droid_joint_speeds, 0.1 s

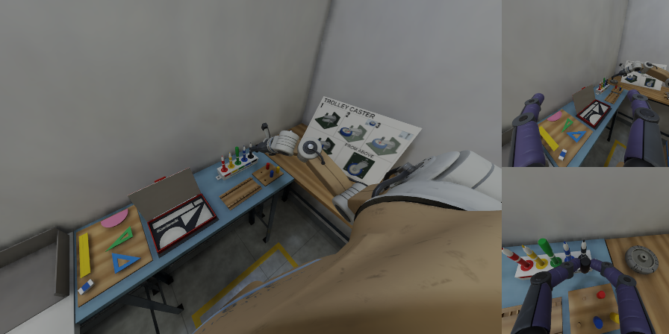R joints 12 29 5 101 -34 -56 140, 537 -430 1016, 77 -13 -62, -16 -99 1, 11, tips 0 -14 146, 0 13 146. L joints -24 43 52 130 -59 30 157, 329 310 1227, 62 -78 -7, -78 -62 8, 126, tips 0 75 146, 0 -74 147. Torso joints 629. Base. Head -37 46. Camera 78 -48 1500, 56 -42 -72, -60 -80 0

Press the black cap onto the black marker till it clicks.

[0.65, -0.02, -0.08, -0.57, -0.26, 0.01, -0.07, 1.00, 0.000, 0.000, 0.000, 0.000, 0.000, 0.000, -0.01, 0.00, 0.02, 0.01, 0.00, 0.01, 0.01, 0.00, 0.000, 0.000, 0.000, 0.000, 0.000, 0.000, -0.002, 0.000, 0.000, 0.00, 0.00, 0.00]
